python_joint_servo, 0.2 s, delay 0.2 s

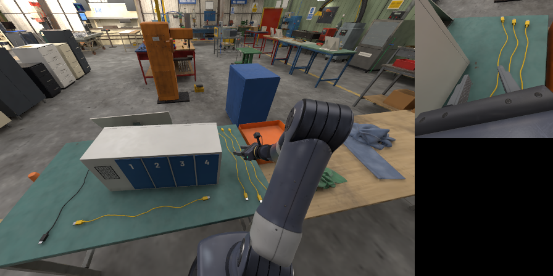R joints 28 39 102 84 48 49, 554 -76 120, 66 48 -58, 60 -80 1, 55. Torso joints 535. Base. Head -4 42. Camera 24 147 707, 74 -5 -67, -7 -100 0
arm.servo_j([0.487, 0.683, 1.788, 1.463, 0.833, 0.846])
arm.gripper.move(0.055)
torso.move(0.535)
base.move(0.000, 0.000, 0.000)
head.move(-0.074, 0.735)

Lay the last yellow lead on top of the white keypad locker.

arm.servo_j([0.568, 0.589, 1.991, 1.315, 0.987, 0.676])
